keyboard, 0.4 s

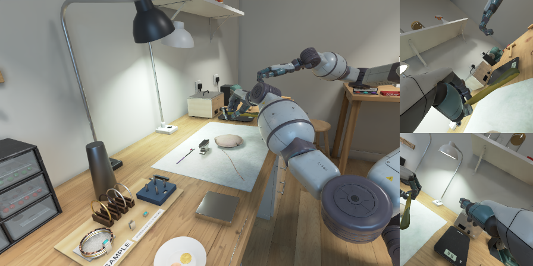R 373 226 1191, -43 90 9, -85 -44 29, 0, tips 84 118 98, 34 101 129, 7 106 138. L 142 289 958, -40 80 46, 17 55 -81, 7, tips 22 -41 153, 33 -71 154, 10 -68 154. Base. Camera 426, -2 38 93, 100 6 0

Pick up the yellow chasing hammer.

R> a45 r12 s43 k11 e2 l11 L> d13 r13 s12 i11 q11 j4 x7
